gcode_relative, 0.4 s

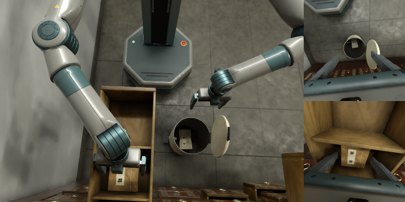R 864 -118 906, 32 -1 -95, 1 100 0, 128. L 557 238 715, 11 0 -99, -6 100 0, 128. Camera 821 -16 1671, -28 -1 -96, -4 100 0

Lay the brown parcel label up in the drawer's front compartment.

T1 G91 G1 X2.2 Y-0.5 Z-31.3 A0.5 B-0.4 C0.0 S128.0
